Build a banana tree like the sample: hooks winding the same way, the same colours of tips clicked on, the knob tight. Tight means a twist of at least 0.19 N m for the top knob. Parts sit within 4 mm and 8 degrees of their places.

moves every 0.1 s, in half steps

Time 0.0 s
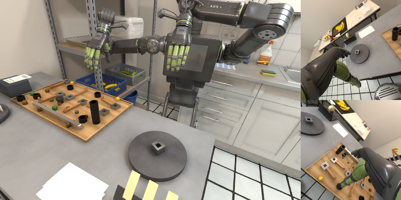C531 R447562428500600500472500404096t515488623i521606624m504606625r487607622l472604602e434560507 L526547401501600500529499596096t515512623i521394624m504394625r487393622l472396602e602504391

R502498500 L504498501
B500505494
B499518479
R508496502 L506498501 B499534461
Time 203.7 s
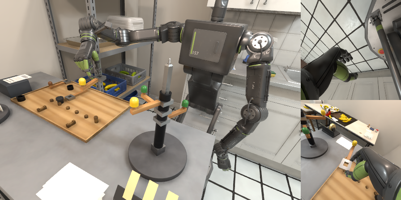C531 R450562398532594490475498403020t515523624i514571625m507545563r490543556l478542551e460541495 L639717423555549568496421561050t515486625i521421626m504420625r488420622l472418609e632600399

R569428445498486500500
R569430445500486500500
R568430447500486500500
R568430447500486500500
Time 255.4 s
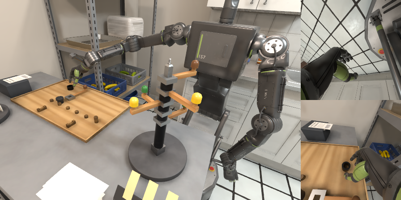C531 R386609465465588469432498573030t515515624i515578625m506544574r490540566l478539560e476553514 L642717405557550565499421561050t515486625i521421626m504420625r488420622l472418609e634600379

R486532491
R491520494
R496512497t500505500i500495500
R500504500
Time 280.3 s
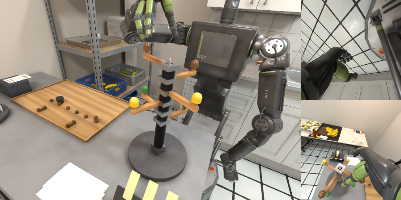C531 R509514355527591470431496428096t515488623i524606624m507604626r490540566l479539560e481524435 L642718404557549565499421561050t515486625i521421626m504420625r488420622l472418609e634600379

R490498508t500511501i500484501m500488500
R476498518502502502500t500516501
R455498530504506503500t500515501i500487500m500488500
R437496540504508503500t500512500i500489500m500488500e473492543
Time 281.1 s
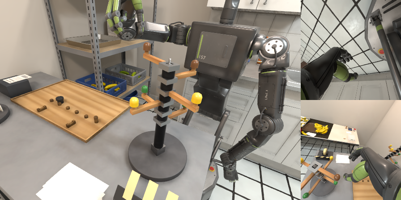C531 R485515369520594472425496434054t515512624i524581625m507581625r490540566l479539560e472523452 L642718404557550565499421561050t515486625i521421626m504420625r488420622l472418609e635600378

R416534552507512504500t500509499i500494499m500497499r500500498l500500498
R420546549507510504500t500502500i500499500m500498500r499500500l501500500
R421558547507510504500t501510499i500496500m500494499r500500498l500500499
R423560545507512506500t500497500i500502500m500501500r500500501l500500501
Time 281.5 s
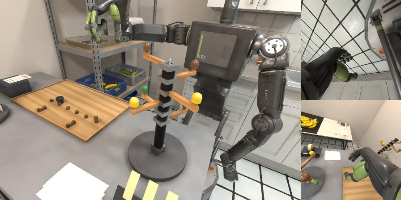C531 R466525380516596476420498440045t515518624i524577625m507578625r490540565l479539559e467529465 L642718405557549565499421561050t515486625i521421626m504420625r488420622l472418609e634600379

R425562546507512506500i500502500
R428564544507510504500
R426564544507510504500
R426564544507512504500
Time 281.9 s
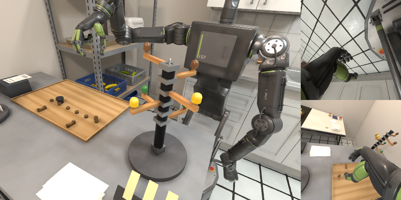C531 R449540390511597480415499447049t515515624i524579625m507579625r490540566l478539560e466535477 L642718405557549565499421561050t515486625i521421626m504420625r488420622l472418609e634600379

R425562546507512504500
R425564546507512506500
R425564546507512506500
R426564544507510504500
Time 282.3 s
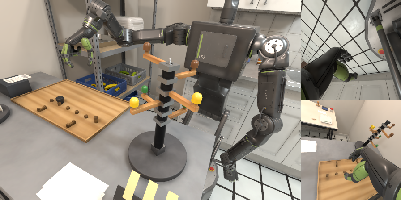C531 R432554400507599484411499455050t515515624i524579625m507579625r490540566l478539560e466540486 L642717404557550565499421561050t515486625i521421626m504420625r488420622l472418609e634600379

R428562544507510504500
R428562544507512506500
R428564544507512506500
R426564544507512504500
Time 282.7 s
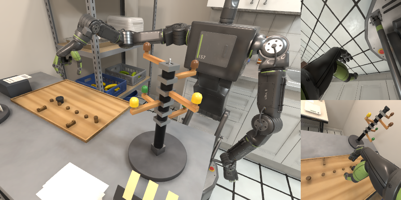C531 R417567408504599489408499461050t515515624i524579625m507579625r490540566l478539560e467543491 L642717404557549565499421561050t515486625i521421626m504420625r488420622l472418609e634600379

R426562544507510504500
R428562542507510506500
R430564543507512506500
R435566540507512506500
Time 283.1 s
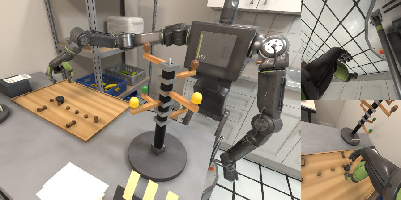C531 R400581418501600494405499469050t515514624i524579625m507579625r490540566l478539560e468547490 L642717404557549565499421561050t515486625i521421626m504420625r488420622l472418609e634600379

R446562532507510504500
R460554524505508503500
R477538514504506503500
R490526508504504503500
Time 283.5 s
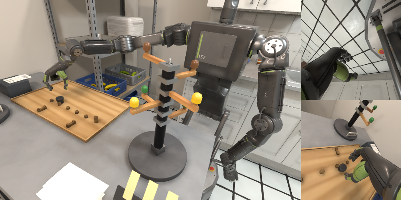C531 R389595424499600499403499475050t515514624i524579625m507580625r490540566l478539560e468550485 L642717404557549565499421561050t515486625i521421626m504420625r488420622l472418609e634600379

R500512502
hold
hold
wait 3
R504494499
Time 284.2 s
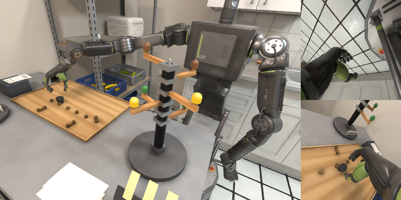C531 R388598425498600500403498476050t515514624i524579625m507580625r490540566l478539560e468551484 L642717405557549565499421561050t515486625i521421626m504420625r488420622l472418609e634600379

hold
hold
hold
R502504498
R502514498
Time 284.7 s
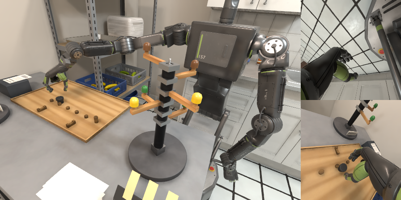C531 R388597425498600500403498476050t515514624i524579625m507580625r490540566l478539560e468551484 L642717404557549565499421561050t515486625i521421626m504420625r488420622l472418609e634600379

R502526498
R502536498
R502538498
R502534498500500502500
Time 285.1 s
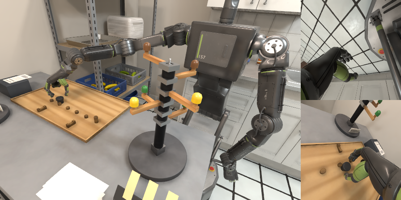C531 R388606424498600500403498476050t515514624i524579625m507580625r490540566l478539560e469554482 L642717404557549565499421561050t515486625i521421626m504420625r488420622l472418609e634600379

R502522500
R502512500t500505500i500495500m500496500
R502504500
R504500499t500505500i500495500m500496500
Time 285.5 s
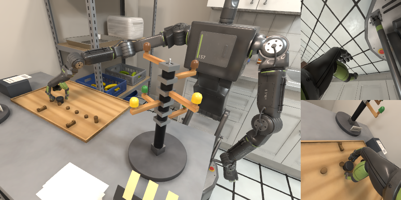C531 R388610424497600500403497476043t515518624i524575625m507577625r490540566l478539560e470555481 L642717405557549565499421561050t515486625i521421626m504420625r488420622l472418609e634600379

Rt500504500i500495500m500496500
R502496500t500503500i500495500m500496500
Rt500503500i500496500m500496500
Rt500503500i500495500m500496500
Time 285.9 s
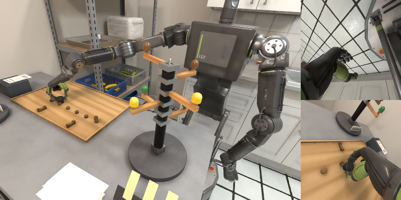C531 R388610424497600500403497476034t515522624i524570625m506572625r490540566l478539560e470555481 L642717404557549565499421561050t515486625i521421626m504420625r488420622l472418609e634600379

R504498501t500503500i500495500m500496500
Rt500499500i500501500m500496500
Rt500503500i500499500m499500500
Rt501509498i499496499m500498499r500500498l501500498
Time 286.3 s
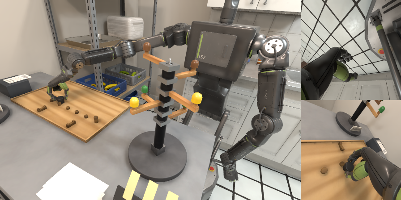C531 R388610424497600499403497476033t515521624i524569626m506569625r490540566l478539560e470555481 L642717404557549565499421561050t515486625i521421626m504420625r488420622l472418609e634600379

Rt501514497i499493498m500496498r500500497
Rt501510498i499495499m500497499l501500497
Ri500494499m500496499r500500497
Rt500510498r500500497l501500498
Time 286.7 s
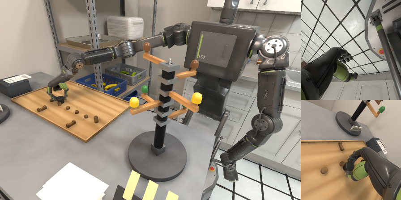C531 R388610424497600500403497476031t515523624i524568626m506570625r490540562l479539556e470555481 L642717404557549565499421561050t515486625i521421626m504420625r488420622l472418609e634600379

Rr500500497l500500498
R502498500
Rt501511498m500495499r500500497l500500498
Rl500501498
